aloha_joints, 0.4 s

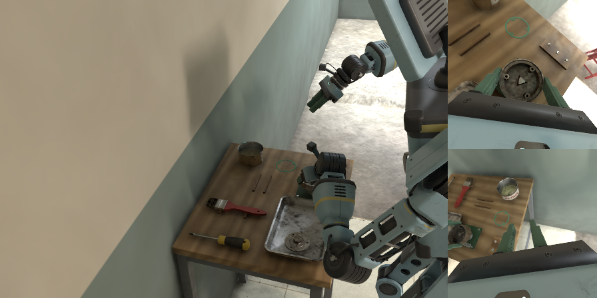R joints 102 92 -101 129 -112 38 21, 435 -366 182, 65 29 -70, 41 -91 0, 31. L joints 47 14 -63 115 -151 76 17, 377 -85 63, 33 -55 -77, -85 -52 0, 84. Torso joints 496. Base. Camera 209 1133 1053, 30 -76 -57, -94 -33 -7
[0.822, 0.242, -1.104, 2.001, -2.636, 1.320, 0.291, 0.76, 1.789, 1.607, -1.758, 2.243, -1.949, 0.657, 0.363, 0.28, 0.496, 0.000, 0.000, 0.000]

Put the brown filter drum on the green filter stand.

[0.821, 0.242, -1.104, 2.000, -2.636, 1.319, 0.291, 0.86, 1.788, 1.607, -1.759, 2.243, -1.949, 0.657, 0.364, 0.28, 0.496, 0.000, 0.000, 0.000]
